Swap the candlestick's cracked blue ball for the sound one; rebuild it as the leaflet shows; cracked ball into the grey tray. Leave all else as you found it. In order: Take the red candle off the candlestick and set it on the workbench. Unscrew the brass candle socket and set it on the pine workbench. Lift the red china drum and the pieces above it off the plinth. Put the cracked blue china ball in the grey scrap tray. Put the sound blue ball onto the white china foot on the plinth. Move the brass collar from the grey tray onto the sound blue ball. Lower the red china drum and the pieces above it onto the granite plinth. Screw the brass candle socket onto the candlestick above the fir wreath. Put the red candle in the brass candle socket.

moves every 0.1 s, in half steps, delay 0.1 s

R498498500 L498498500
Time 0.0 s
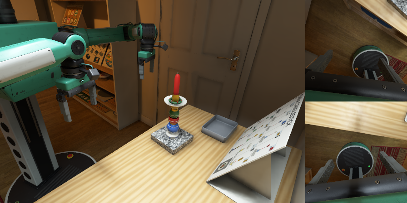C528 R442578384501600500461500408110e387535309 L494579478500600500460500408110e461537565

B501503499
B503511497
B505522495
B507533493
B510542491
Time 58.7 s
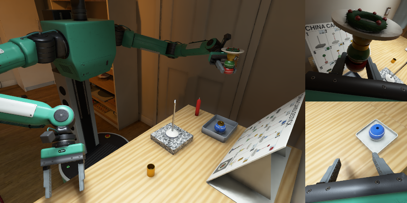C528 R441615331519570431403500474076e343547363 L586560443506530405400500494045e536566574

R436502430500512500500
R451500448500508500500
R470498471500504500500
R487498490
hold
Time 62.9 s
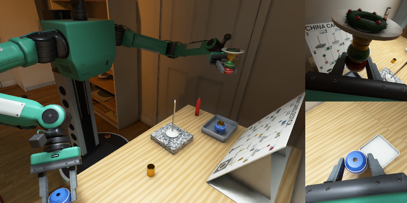C528 R448606323523571433405500468054e344545362 L586560443506530405400500494045e536566574

R567450581500482500500
R567452583500482500500
R567450583500484500500
R565450580500484498500e567490488
R565452580500482498500e570484490
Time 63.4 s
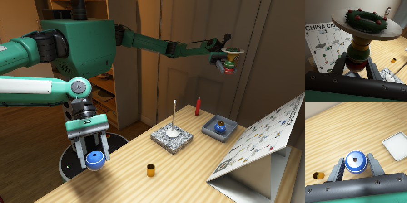C528 R466593345533571438412500453054e357544359 L586560443506530405400500494045e536566574

R565450580500482500500e574490493
R567450583500484500500e582490494
R565452580500484500500e583486498 Le501500494
R565450580498482500500e581484500
R565452580500482500500e584482504 Le501498494
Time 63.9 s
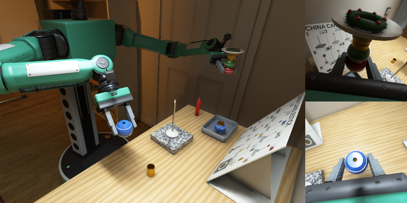C528 R484581366542571444420500440054e376540357 L586560443506530405400500494045e536565574

R565452580500484498500e584480508
R565452582500484498500e589478515
R565452582500482500500
R567456581500482500500
R571470581500480498500
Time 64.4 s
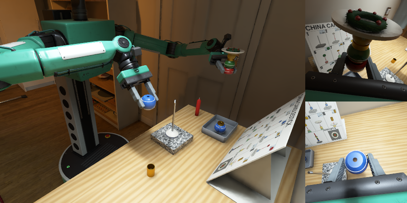C528 R502569388551571451431500428054e398534360 L586560444506530405400499494045e536565574

R575486582500480498500
R578504576500478500500
R575518570500478500500
R557524551500482498500
R537522534500488498500
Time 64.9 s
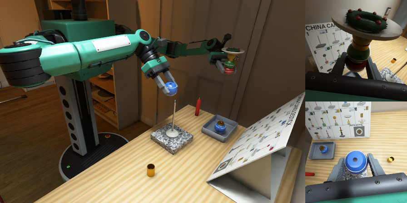C528 R522567408559571462445500416054e420533367 L586560444506530405400499494045e536565574

R516512515500494498500
hold
R496498499
hold
hold
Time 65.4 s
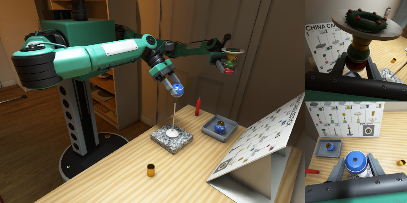C528 R528570413561571465450500413054e424535370 L586560444506529405400500494045e536565574

hold
R496498499
R494498497
hold
hold
hold
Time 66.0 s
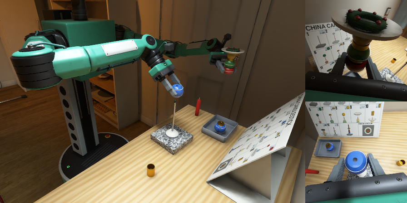C528 R528571412561571465450500413054e424535369 L586560444506529405400500494045e536565574

R496506501
R495514503
R495518503
R498518502
R498518500
R498514502
